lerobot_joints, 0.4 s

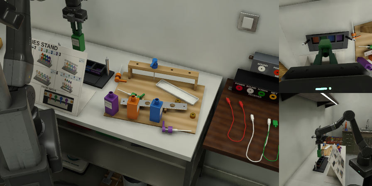R joints 26 37 74 0 69 14, 515 -296 1082, -1 0 -100, -64 -77 1, 21. Torso joints 533. Base. Camera -1065 -189 2095, 71 -19 -67, -25 -97 1
{"j1.pos": 26.0, "j2.pos": 37.5, "j3.pos": 74.2, "j4.pos": -0.3, "j5.pos": 68.6, "j6.pos": 13.9, "grip.pos": 19, "t1.pos": 533.2, "forward.pos": 0.0, "left.pos": 0.0, "turn_left.pos": 0.0}

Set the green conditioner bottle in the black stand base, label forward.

{"j1.pos": 24.8, "j2.pos": 42.1, "j3.pos": 77.4, "j4.pos": -0.3, "j5.pos": 60.4, "j6.pos": 15.3, "grip.pos": 18, "t1.pos": 533.3, "forward.pos": 0.0, "left.pos": -0.1, "turn_left.pos": 0.0}
